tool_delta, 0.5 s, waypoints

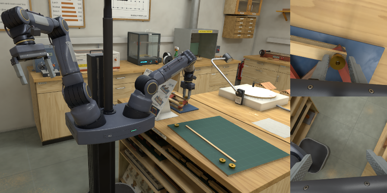R -381 234 827, 36 91 -20, -48 0 -88, 110. L 357 600 1746, 0 100 1, 63 0 -77, 38. Base. Camera 675, 1 33 94, 100 -4 0

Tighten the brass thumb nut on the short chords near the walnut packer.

R500500500500500500500 L500499501500500370500 B500500500
